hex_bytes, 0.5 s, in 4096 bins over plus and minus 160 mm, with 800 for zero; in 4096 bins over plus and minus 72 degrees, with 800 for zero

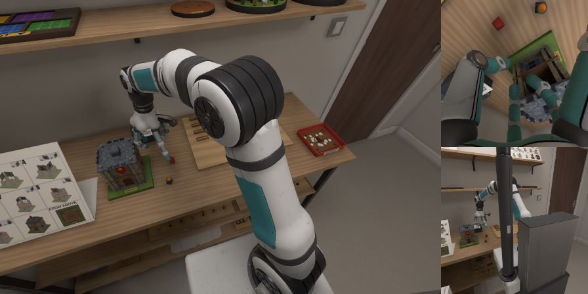R -254 553 504, -8 100 -3, -93 -9 -36, 36, tips 0 -24 146, 113 -37 129, 16 21 146, -16 22 146, -113 -36 129. Base. Head -18 49. Camera 716, 0 76 65, 100 0 0

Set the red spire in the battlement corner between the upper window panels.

7BA597C597FC8097FDC4A8007C081082A7FC7E581981681D7F78178127F38037F2800800800800800
